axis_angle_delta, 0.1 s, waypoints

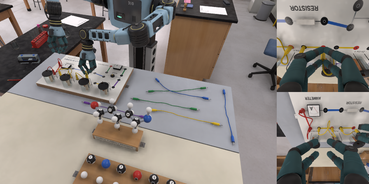R 475 -251 1048, 30 6 -95, -21 98 0, 19, tips 19 -18 131, 19 17 131, -19 18 131, -19 -18 131. L 450 -83 939, 32 5 -95, -20 98 -2, 0, tips 19 7 129, 19 -4 129, -19 -8 130, -19 8 129. Base. Camera 1028 571 1585, -63 -33 -70, -48 88 2

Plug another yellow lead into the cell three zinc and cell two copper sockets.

right position: 0.0 0.0 0.0; gripper: 1.9; thumb: 0.0 0.1 0.0; index: 0.0 0.0 0.0; middle: 0.0 0.0 0.0; ring: 0.0 0.0 0.0
left position: 0.0 0.0 -0.9; rotation: -0.52 0.64 -0.57 0.1; thumb: 0.0 -0.8 -0.3; index: 0.0 1.2 -0.7; middle: 0.0 1.6 -0.8; ring: 0.0 -1.6 -0.7
base: 0.0 0.0 0.0
